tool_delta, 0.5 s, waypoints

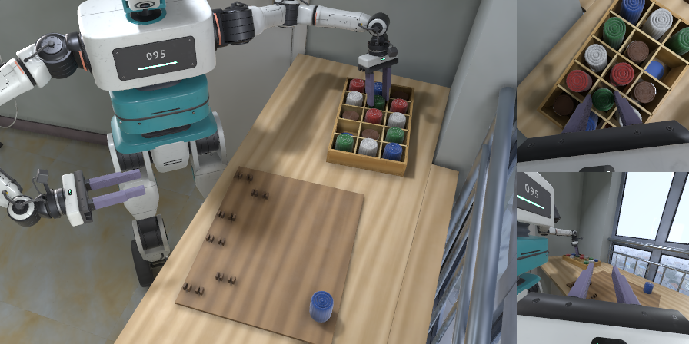R -291 894 800, 94 0 34, 34 0 -94, 44. L 408 1081 1349, 12 97 -23, -88 0 -47, 53. Base. Camera 1935, 0 73 68, 100 0 0

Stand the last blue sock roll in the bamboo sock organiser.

R500500500 L499501500500500500514 B500500500
